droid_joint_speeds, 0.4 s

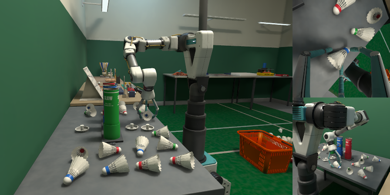R joints 92 1 -122 90 -86 84 71, 363 -3 27, -10 -43 -90, -94 -24 22, 70, tips 0 -42 200, 36 21 200, -36 21 200. Torso joints 327. Base. Camera 719 1105 374, -30 -93 -20, -95 30 2

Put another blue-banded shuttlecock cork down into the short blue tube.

[0.00, 0.00, 0.00, 0.00, 0.00, 0.00, 0.00, 0.63, 0.000, 0.015, -0.001, -0.013, -0.008, 0.000, 0.013, -0.007, -0.002, 0.000, 0.000, 0.000, 0.000]
